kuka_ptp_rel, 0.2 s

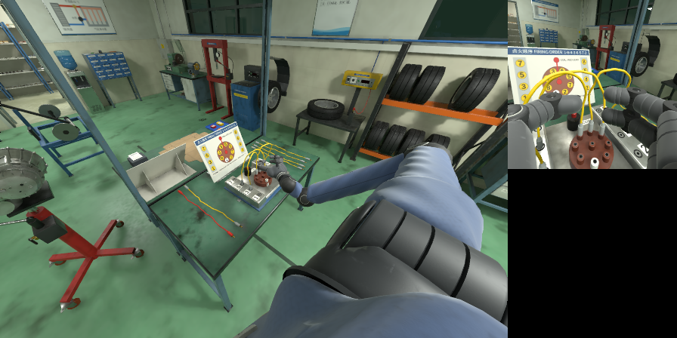R joints 0 81 -48 118 57 -39 145, 696 -649 1125, 93 -34 -11, -34 -94 4, 25, tips 0 -24 159, 15 23 160, -15 23 160. Torso joints 908. Base. Head -40 39. Camera 118 -64 1734, 59 -49 -64, -64 -77 0

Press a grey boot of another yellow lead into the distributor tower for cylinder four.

PTP_REL {A1 -0.01, A2 0.00, A3 0.00, A4 0.09, A5 0.09, A6 -0.03, A7 -0.13}
SET_base({forward 17.6, left -33.6, turn_left -0.36})
